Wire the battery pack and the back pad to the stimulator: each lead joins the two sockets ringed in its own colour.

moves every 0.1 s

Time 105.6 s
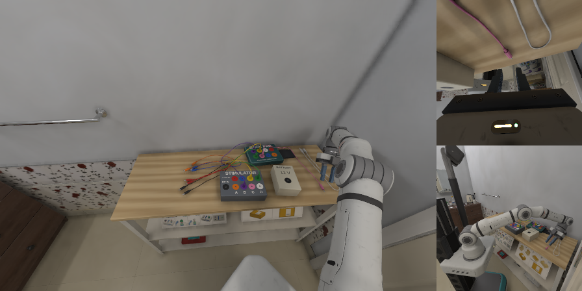C542 R630650344484574435597499475028e595581305 E546543

R501500497497484501500
R500500498497484500500
R500500499498486500500
R500501499498489500500
R500501500499494500500
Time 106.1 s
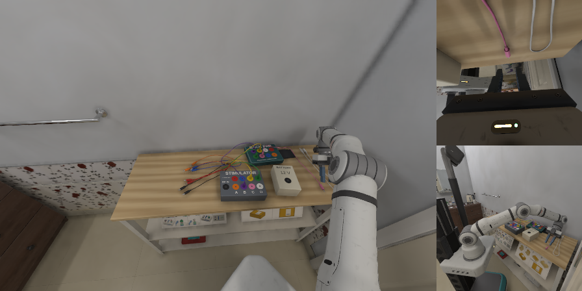C542 R631650344501571430600499500028e591578307 E546543

hold
hold
hold
R500513499
R500526499
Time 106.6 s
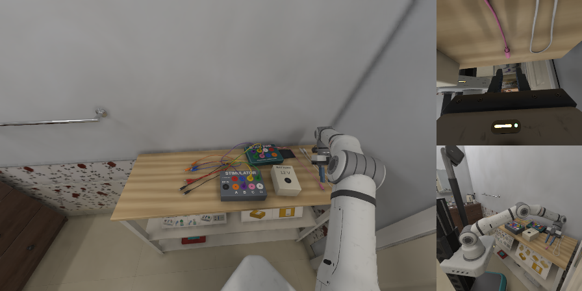C542 R631652344502571430600499502028e590579307 E546543

R500528499
R500520500
R500512500
R500508500
R500504500
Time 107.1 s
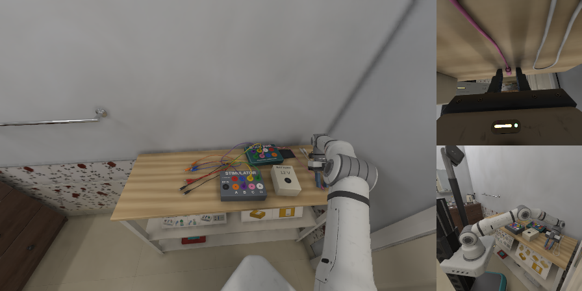C542 R631662344502571429600499502028e591584308 E546543

hold
hold
R500502499500499500473
hold
R500502499500500500500
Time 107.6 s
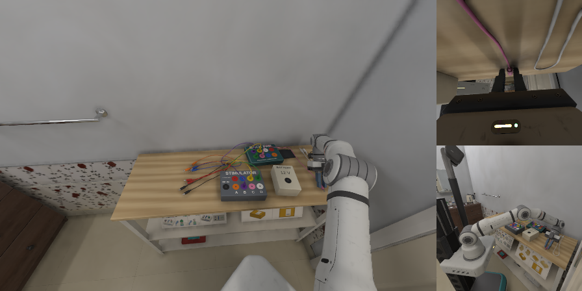C542 R630662344502571429600500503012e591584309 E546543

hold
hold
hold
hold
hold
R501493497503498501500
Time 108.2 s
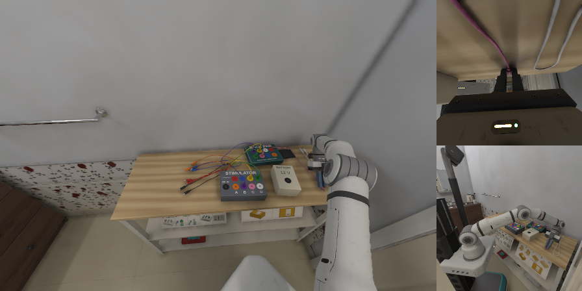C542 R630662344502571430600500502010e591584309 E546543

R499483493507497503500
R495471484512495506500
R490467475515493507500
R485467467516492508500
R480469461516493508500
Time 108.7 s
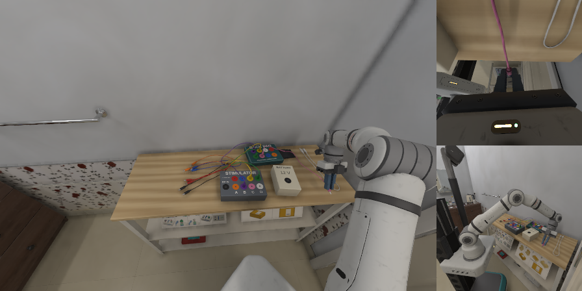C542 R626647332500586448599509515011e587555294 E546543

R476472458516493509500
R471475459516492509500
R466478461516492509500
R462480465516493508500
R457482470516493508500
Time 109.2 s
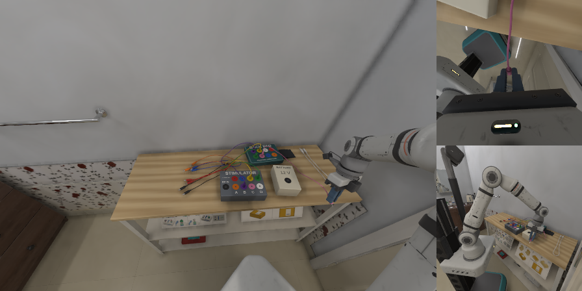C542 R609636312492597476594515532011e575527265 E546543

R453484476516492509500
R449487485515492509500
R447489493515492509500
R445492503516492509500
R446495510516492509500
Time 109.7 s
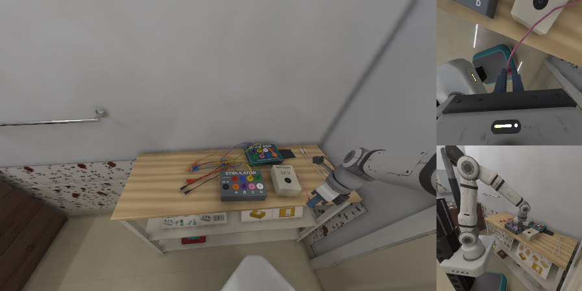C542 R582630308480598502585516550011e560517243 E546543

R447497517516493509500
R449499523516493509500
R451501529517492509500
R453504533517492509500
R455506536517492510500
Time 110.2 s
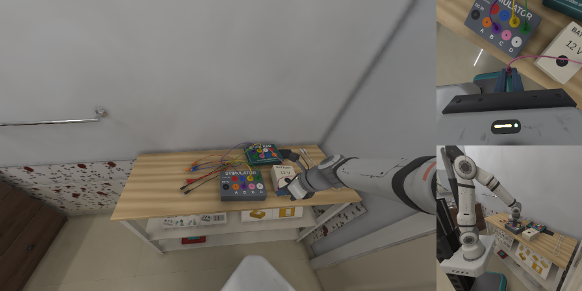C542 R556631321464590526575511565011e555516240 E546543

R458508537516492510500
R462510537517492509500
R468513534517492509500
R477515526515493508500
R486515518511494506500
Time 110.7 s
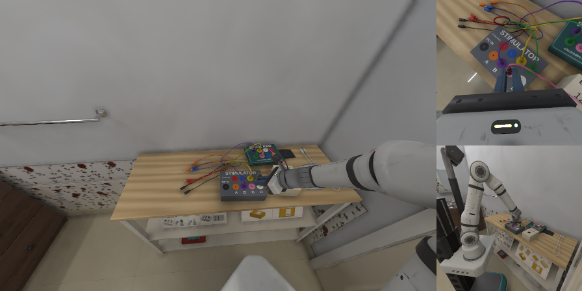C542 R541637337448574543565502576011e557520255 E546543

R493510509507497504500
hold
hold
hold
R499507500
